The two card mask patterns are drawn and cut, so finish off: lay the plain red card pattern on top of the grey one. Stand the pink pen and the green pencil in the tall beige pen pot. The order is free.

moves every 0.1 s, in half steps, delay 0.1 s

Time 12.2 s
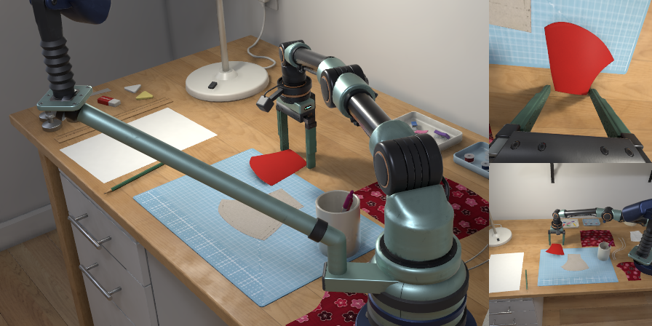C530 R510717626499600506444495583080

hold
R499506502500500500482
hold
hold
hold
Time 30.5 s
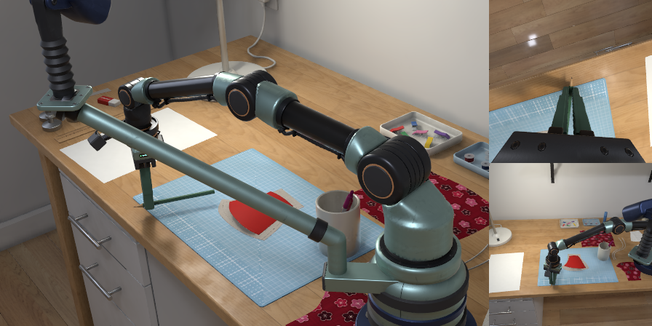C530 R437710582496600504477495597007

R578438457477456480500
R580442454473452480500
R583442453467450481500
R583444453466452483500
R582444455464454486500
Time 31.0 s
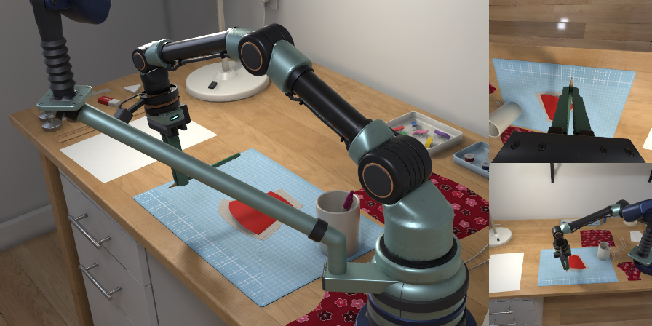C530 R457693570513598486443519580007

R580446454460454489500
R581450452458456492500
R581454452456458496500
R580456454454460499500
R578458453451462502500
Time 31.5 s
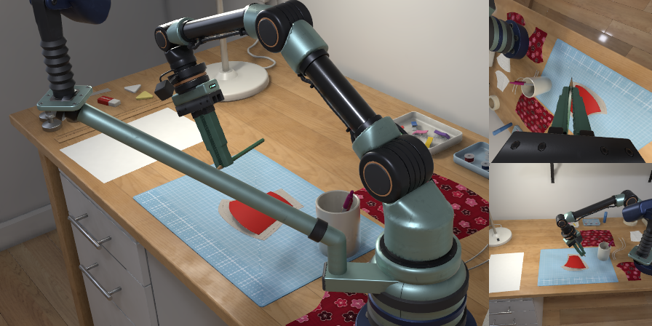C530 R478680558531588463420545539007

R578458453449464505500
R578460453449468508500
R578462453447472511500
R576464452445476515500
R575464453446480517500
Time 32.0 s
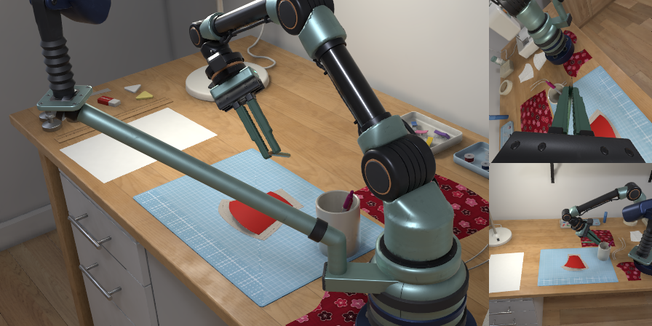C530 R500669545540568439411545491007

R572466456447484520500
R569468457447488525500
R560472461454494524500
R550476469462498522500
R536482477472500516500
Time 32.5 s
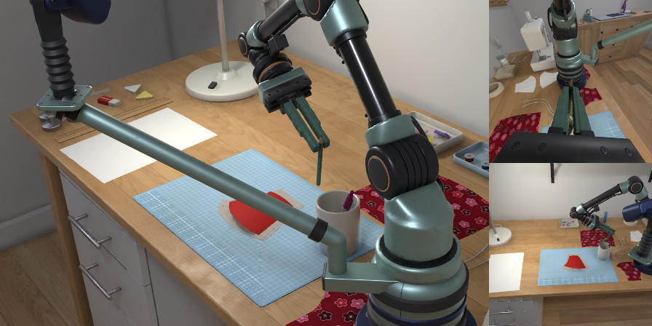C530 R520660532537541417407512465007

R525488484480500511500
R512494491489500507500
hold
R500500500
hold
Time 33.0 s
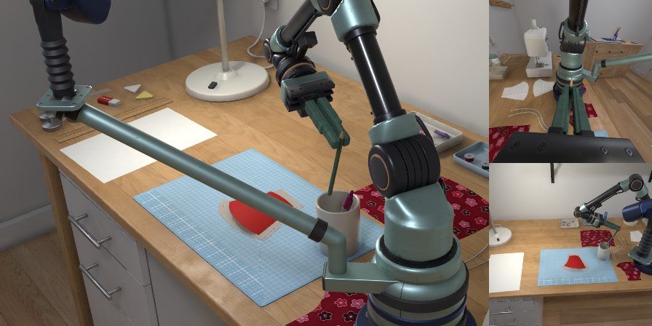C530 R525658529534533412407500464007

hold
R500516504
R497538510
R495560516
R493576519500500500500
R492578521
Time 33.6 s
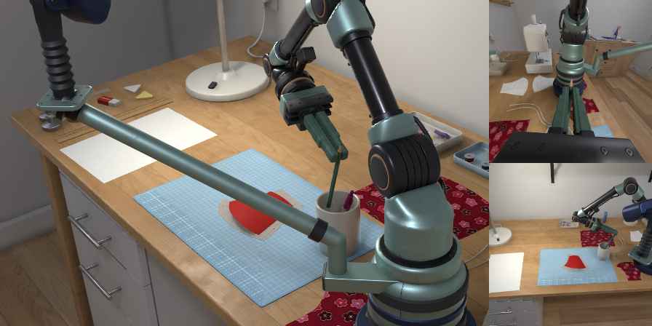C530 R524667532534533412407500464007

R493570519
R496556514
R497544510
R498532508
R498524508
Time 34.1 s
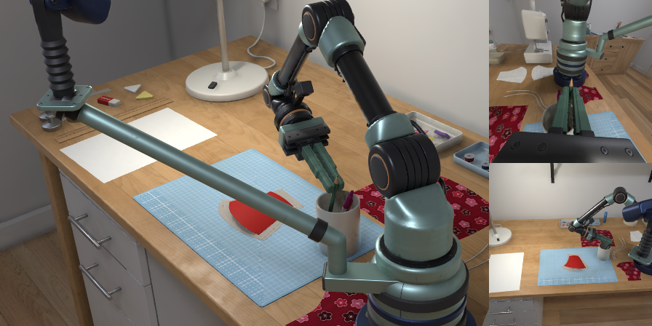C530 R522683536534533412407500464007

R500514504
R500504500500500500500
R500500500
hold
R500500500500500500517
hold
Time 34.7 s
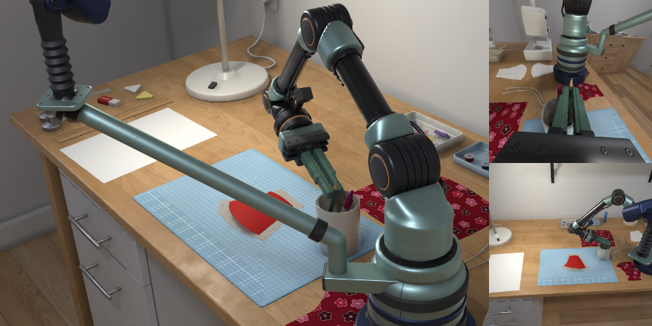C530 R522686537533533412406500465007

hold
hold
hold
R497492510503500502500
R491482523508500502508
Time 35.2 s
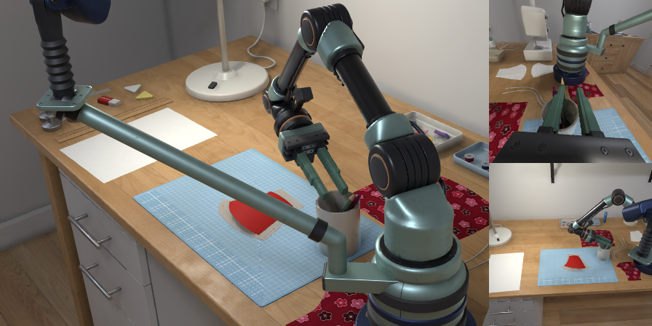C530 R522686537533533412406500465024

R484470539516500505500
R478462554525500510524
R475462564531500514500
R473466570538500515517
R475472564536500514500
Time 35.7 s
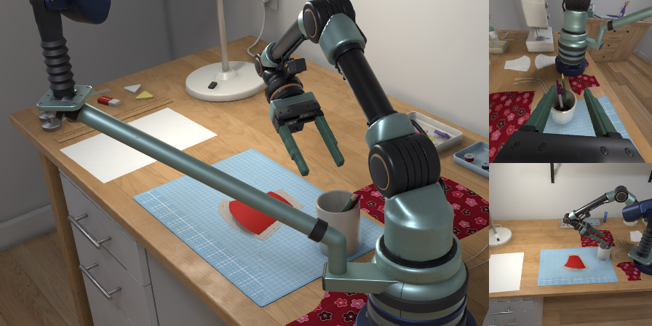C530 R517677550530554421406500465068

R479478553530500513509
R484486539523500509500
R490490529517500507500
R494494518510500503500
hold
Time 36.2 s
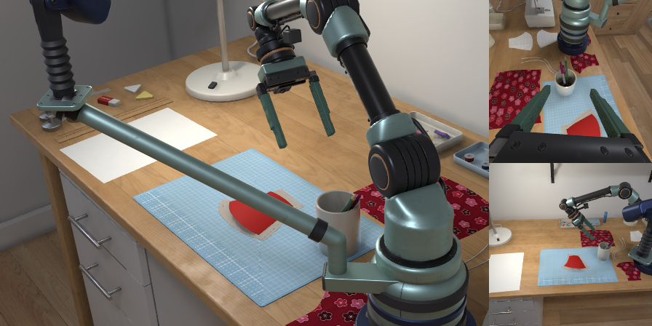C530 R513672562524573436407500464080

hold
R500500500500500500500
R500500500
hold
hold
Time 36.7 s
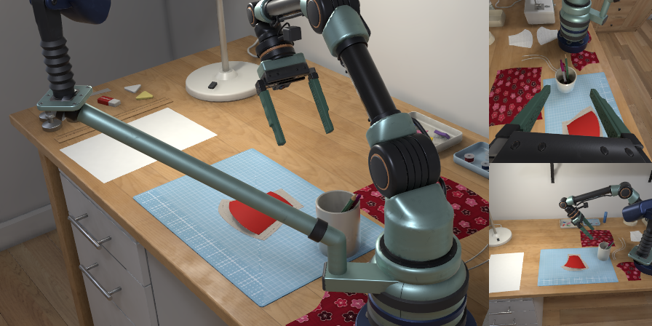C530 R513672562524573436406500465080

hold
hold
hold
hold
hold
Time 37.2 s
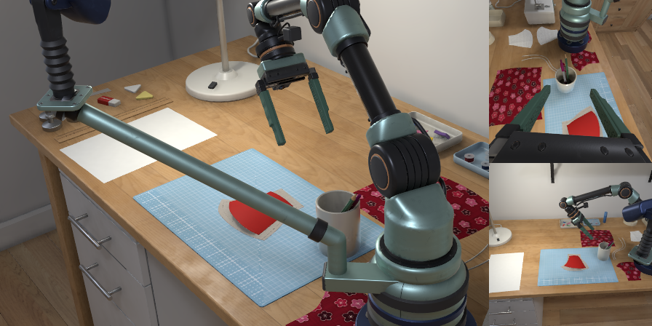C530 R513672562524573436406500465080

done
